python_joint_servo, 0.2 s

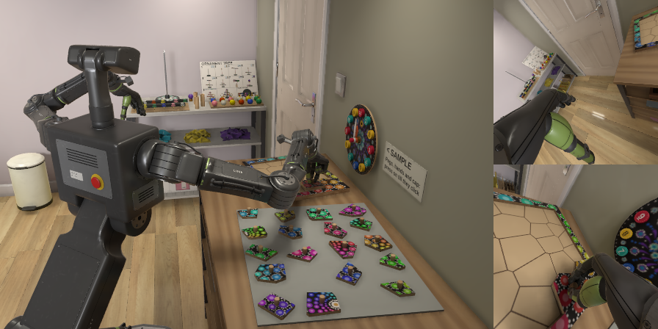R joints 57 57 -47 80 55 -67 25, 596 -424 47, 1 0 -100, 99 -15 1, 6, tips 15 36 124, 24 56 126, 7 58 126, -10 42 60, -22 40 54. L joints 88 67 -53 126 78 -98 53, 413 269 234, 0 0 -100, -100 0 0, 96, tips 15 12 123, 21 -106 124, 4 -106 125, -13 -107 122, -28 -104 102. Torso joints 371. Base. Camera -800 -935 748, 80 45 -40, 49 -87 0
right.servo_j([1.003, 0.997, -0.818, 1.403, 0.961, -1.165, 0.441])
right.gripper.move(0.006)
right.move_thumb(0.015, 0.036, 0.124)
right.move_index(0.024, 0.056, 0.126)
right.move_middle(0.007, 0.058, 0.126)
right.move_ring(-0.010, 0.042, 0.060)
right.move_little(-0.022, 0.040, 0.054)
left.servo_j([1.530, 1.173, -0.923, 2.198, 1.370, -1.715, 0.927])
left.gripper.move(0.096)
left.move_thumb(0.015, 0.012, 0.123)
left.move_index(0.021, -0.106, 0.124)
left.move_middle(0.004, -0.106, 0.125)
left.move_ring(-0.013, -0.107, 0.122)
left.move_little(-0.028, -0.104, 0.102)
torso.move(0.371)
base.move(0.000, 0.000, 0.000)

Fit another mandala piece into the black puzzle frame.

right.servo_j([0.991, 0.995, -0.819, 1.399, 0.956, -1.151, 0.443])
right.gripper.move(0.000)
right.move_thumb(0.015, 0.040, 0.123)
right.move_index(0.024, 0.054, 0.125)
right.move_middle(0.007, 0.055, 0.124)
right.move_little(-0.021, 0.040, 0.054)
